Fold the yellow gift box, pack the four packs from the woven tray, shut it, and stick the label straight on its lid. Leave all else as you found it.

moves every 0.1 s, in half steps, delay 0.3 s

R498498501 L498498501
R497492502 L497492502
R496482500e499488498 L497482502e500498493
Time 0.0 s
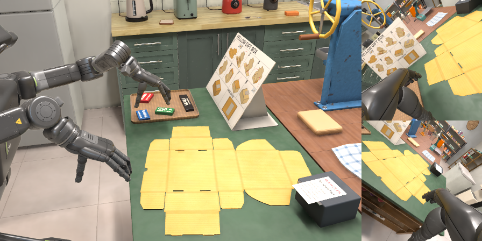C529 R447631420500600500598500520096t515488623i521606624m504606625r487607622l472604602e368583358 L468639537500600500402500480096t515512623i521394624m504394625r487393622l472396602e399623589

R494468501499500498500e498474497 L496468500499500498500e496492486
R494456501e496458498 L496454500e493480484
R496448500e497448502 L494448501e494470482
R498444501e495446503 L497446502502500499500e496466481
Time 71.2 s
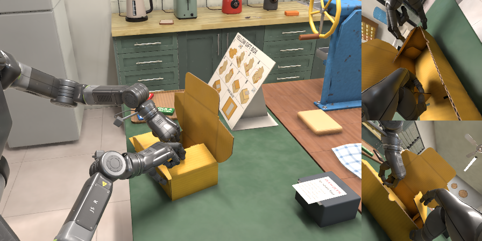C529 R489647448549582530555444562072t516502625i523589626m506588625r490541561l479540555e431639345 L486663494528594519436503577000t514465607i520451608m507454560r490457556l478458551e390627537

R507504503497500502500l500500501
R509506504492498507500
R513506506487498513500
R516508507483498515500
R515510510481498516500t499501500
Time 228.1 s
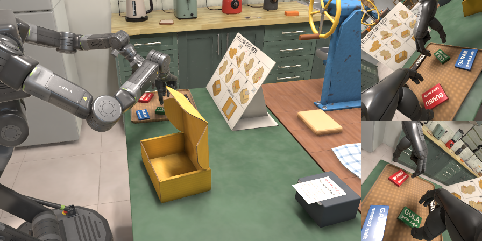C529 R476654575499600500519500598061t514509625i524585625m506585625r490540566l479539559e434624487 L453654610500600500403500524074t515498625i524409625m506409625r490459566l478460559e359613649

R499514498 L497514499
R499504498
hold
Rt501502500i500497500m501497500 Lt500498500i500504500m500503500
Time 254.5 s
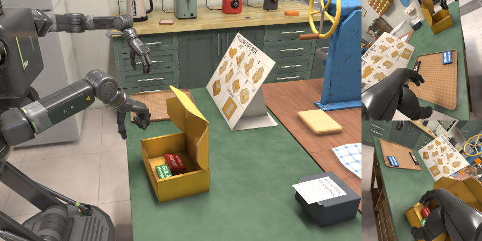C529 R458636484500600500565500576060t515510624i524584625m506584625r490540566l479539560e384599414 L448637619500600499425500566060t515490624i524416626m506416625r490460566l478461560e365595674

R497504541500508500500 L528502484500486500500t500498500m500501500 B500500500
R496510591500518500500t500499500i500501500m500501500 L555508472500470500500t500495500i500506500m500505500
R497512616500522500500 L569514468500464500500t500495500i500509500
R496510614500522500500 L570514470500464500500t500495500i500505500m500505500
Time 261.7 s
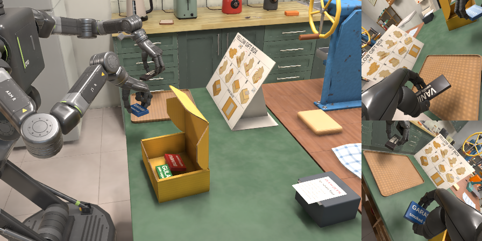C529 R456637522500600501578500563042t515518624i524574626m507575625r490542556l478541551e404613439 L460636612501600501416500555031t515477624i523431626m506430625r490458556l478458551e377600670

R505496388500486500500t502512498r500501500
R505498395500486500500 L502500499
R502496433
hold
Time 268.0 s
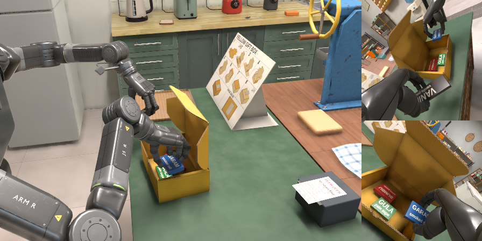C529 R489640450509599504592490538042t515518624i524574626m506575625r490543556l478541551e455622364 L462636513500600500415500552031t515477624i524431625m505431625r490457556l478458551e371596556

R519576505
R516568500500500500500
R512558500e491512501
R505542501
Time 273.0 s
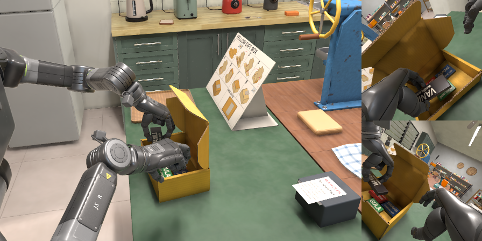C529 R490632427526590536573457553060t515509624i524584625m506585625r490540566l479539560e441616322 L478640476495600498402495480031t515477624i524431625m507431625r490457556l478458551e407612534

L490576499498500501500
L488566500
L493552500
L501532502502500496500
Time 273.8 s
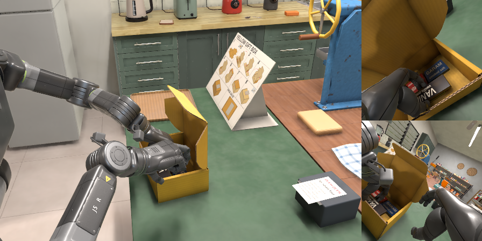C529 R490632426526590536573457553060t515509624i524584625m506585625r490540566l479539560e441616320 L479661471495600499405494469031t515477624i524431625m507431625r490457556l478458551e409622525

L536496502503500489500
L535498500503500489500
L526502501504500491500
L512504500t501494499i500503500m500502500
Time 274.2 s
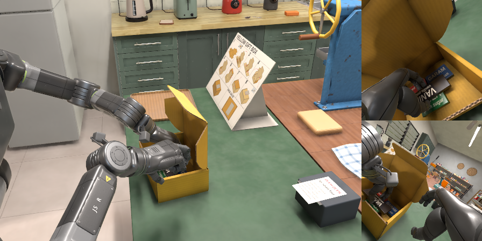C529 R490632427526590536573457553060t515509624i524584625m506585625r490540566l479539560e441616320 L486661472499600500405499469031t516477624i524431625m506431624r490457556l478458551e410622524

L503502501501500497500t499500500i500501500m500501500
Lt500501500i500499500m500499500
Lt500502500i500498500m500498500
Lt500502500i500497500m500498500
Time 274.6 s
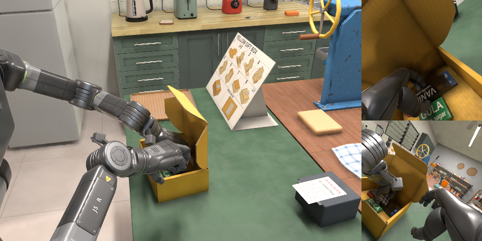C529 R490632427526590536573457553060t515509624i524584625m506585625r490540566l479539560e441616320 L491662471504600502405504469032t516477624i524431625m506431625r490457556l478458551e412622522

L498500501t500503500i500497500m500497500
hold
Lt501503500m500499500
Lt501503500
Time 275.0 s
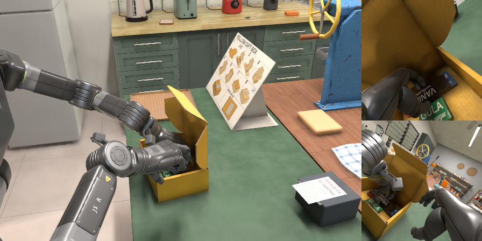C529 R490632427526590536573457553060t515509624i524584625m506585625r490540566l479539560e441616320 L491662471504600502405505469036t515479624i524428625m506428625r490457556l478458551e412622522

Lt500503500
hold
Lt500503501
L496490500500502496500
L496472500498508489500e492488521
L491448501496512486500t500499500r500501502l500501501
L479426496495514484500i500499500m500499500r500502504l501503503
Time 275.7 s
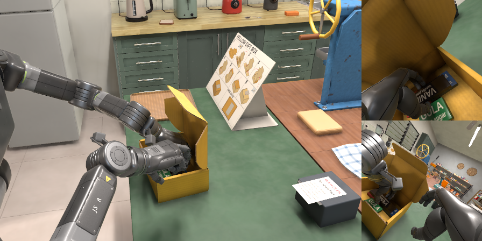C529 R490632427526590536573457553060t515509624i524584625m506585625r490540566l479539560e441616320 L491662471504600502405505469040t516481624i524426625m506427625r490457556l478458551e412622522

L467418496497514483500r500501503l501502505
L461420505498514485500r500501506
L457432526498514485500t499504500i500494500m500494500l500500502
L453456551496514486500t499509500i500490500m500490500r500501505l500500502
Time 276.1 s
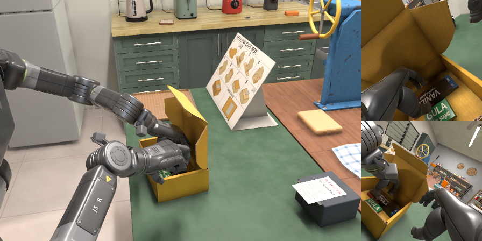C529 R490632427526590536573457553060t515509624i524584625m506585625r490540566l479539560e441616320 L489653471513599499404513476041t516482625i524426625m506427625r490458558l478460552e409619527

L451472574495512484500r500500502e403464579
L447480583495512484500r500500502l500500502
L447480587495514484500
L446482586496514486500l500500502
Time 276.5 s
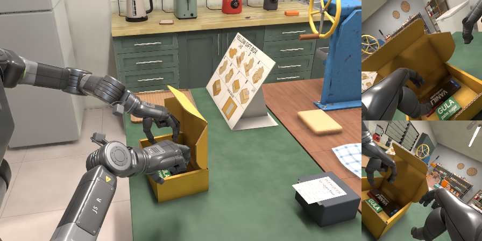C529 R490632426526590537573457553060t515509624i524584625m506585625r490540566l479539560e441616320 L481639476524597495404524486050t515486625i524420626m506421625r490460564l479461556e399615538

L448480584498514485500
R499498498 L450480583498514485500
L460484566497510488500
L482492532
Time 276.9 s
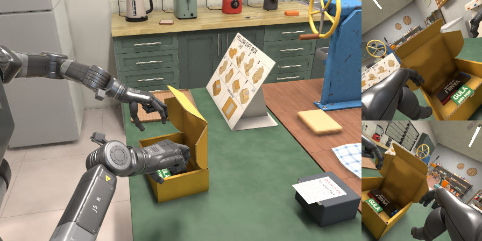C529 R489632427526590536573457553060t515509624i524584625m506585625r490540566l479539560e441616320 L471635494535593489406534494060t515491625i524416625m506416625r490460566l478461558e374603553

L497498507499502498500
hold
hold
hold
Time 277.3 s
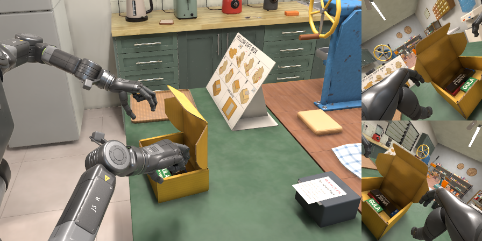C529 R489632427526590536573457553060t515509624i524584625m506585625r490540566l479539560e441616320 L463632507541590485409542500060t515491625i524416625m506416625r490460566l478461559e356590557

R523474500501500495500 L521468516503498493500
R548450502503498489500 L543442530505498488500
R562444510506498487500 L559438533504498484500
R565454515506498487500 L567450527504498484500
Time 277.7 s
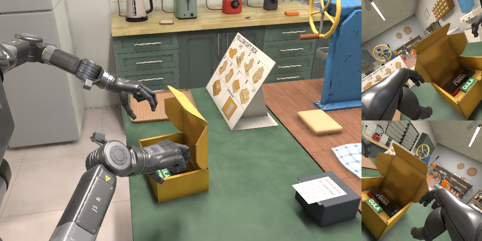C529 R489632427526590536573457553060t515509624i524584625m506585625r490540566l479539560e441616320 L463632507541590485409542500060t515491625i524416625m506416625r490460566l478461559e356589558

R566464521506500487500e528488528 L576464522506498483500
R566470526505500485500 L580472518507498484500e559526493
R557480534505500488500 L572484499505498488500e561528489
R544486539504500491500 L557490482e555532486
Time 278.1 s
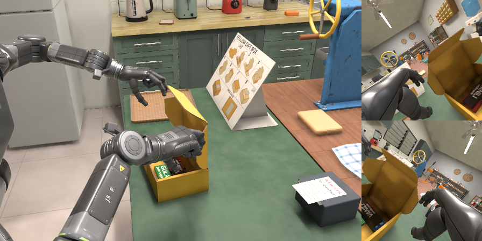C529 R501622429533586539569450553060t515509624i524584625m506585625r490540566l479539560e445612324 L475621514551585488414551500060t515491625i524416625m506416625r490460566l478461559e361591557

R529494541 L544500469501500497500e553532483
R517496544 L536500462
R503500540501500497500 L516500465
R493500535 L496498470
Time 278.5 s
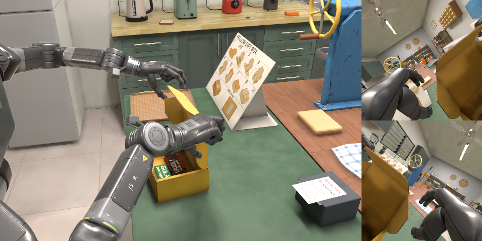C529 R514618436539582542564443551060t515509624i524584625m506585625r490540566l479539560e451612332 L491617514557581491418558501060t515491625i524416625m506416625r490460566l478461559e373597555

R480498526 L484496470
R472498519 L484496470
R469498518 L489498469t501499500
R474498518 L493498469
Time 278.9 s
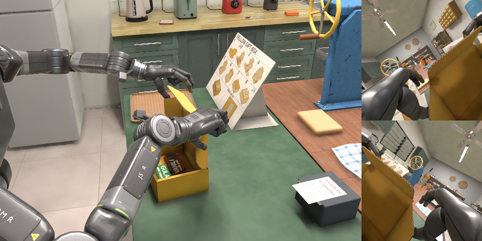C529 R516618445541581542563442551060t515509624i524584625m506585625r490540566l479539560e454614340 L495618507558581491419558502060t514491625i524416625m506416625r490460566l478461559e380602552

R476498521 L499498468
R479498524t501501501 L500498469
R486498515t502501501 L499498479t503499499
Rt503501501
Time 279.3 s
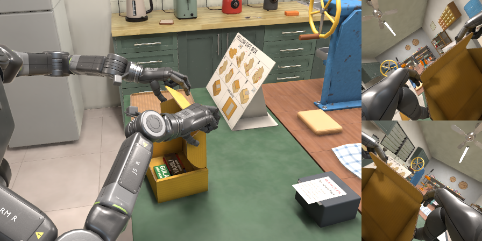C529 R511617449541581542563441551061t514509624i524584625m506585625r490540566l479539560e454616344 L493618502558581491419558502060t514491625i524416625m506416625r490460566l478461559e381604551

R497498499
Rt504501500 Lt504499500
hold
Rt505501500 Lt504498501
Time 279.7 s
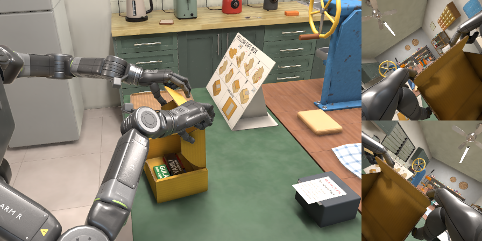C529 R508617453541581542563442551061t513509625i524584625m506585625r490540566l479539560e454617347 L493618498558581491419558502060t513491624i524416625m506416625r490460566l478461559e383606550

Lt504498501
hold
hold
hold
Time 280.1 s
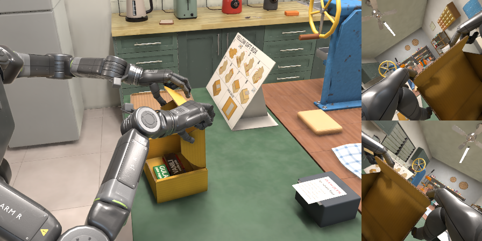C529 R508618453541581542563442551060t514509625i524584625m506585625r490540566l479539560e454617347 L493618498558581491419558502061t514492624i524416625m506416625r490460566l478461559e383606550

R493502497t504502499 L494502494t504498500
R490506494 L489506493
R487508494 L483508491t504498500
R487506494502500499500t503500500 L483508491502500499500
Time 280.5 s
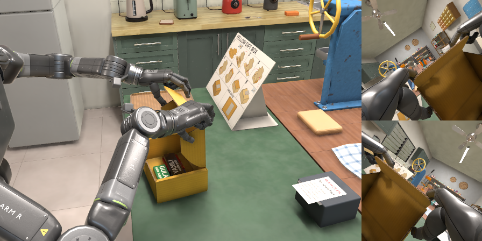C529 R508618453541581542563441551060t515509625i524584625m506585625r490540566l479539560e454617347 L493618498558581491419558502061t515491624i524416625m506416625r490460566l478461559e383606550

R484508493502498496500 L482510492504500495500
R484510493501498495500 L480512493505502492500t503500501
R482510492501498495500 L476514491506502490500
R482510492500498493500t502499501 L474516492506502490500t502501501
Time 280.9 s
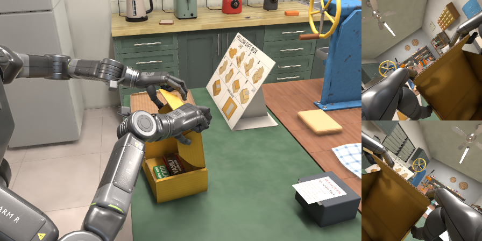C529 R506619452541580543562441551059t516510624i524584625m506585625r490540566l479539560e453619345 L490619497559581492419559502058t516489624i524416625m506416625r490460566l478461559e381607550

R482512492501498490500t501499501 L473516490506502490500t501501500
R480512491501498490500t501499501 L474518492507504489500t501502500
R480514491501498490500 L475522489507504489500i499501500
R482514492503496489500t501500500 L477524488507502489500i499502500
